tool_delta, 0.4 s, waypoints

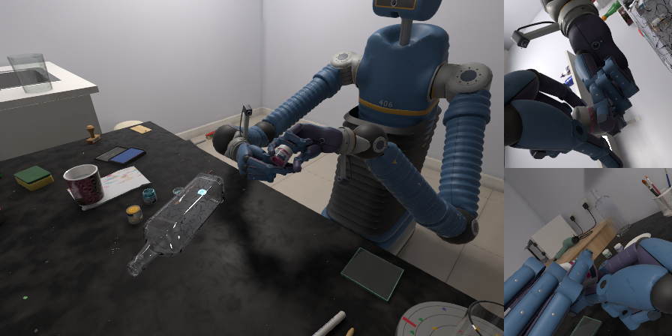R 83 302 517, 91 5 -41, -40 -8 -91, 0, tips 16 40 143, 15 51 141, 7 38 66, -10 37 57. L 67 269 496, -61 -3 -79, 77 21 -60, 29, tips 16 -9 144, 15 -74 142, 6 -34 81, -9 -32 70. Camera 459, -1 50 86, 100 1 0

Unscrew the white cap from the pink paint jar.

R500500500t500512498i501490496m501499501r500499501 L500500500500500500499t499500499i500502499m500500500r500500499
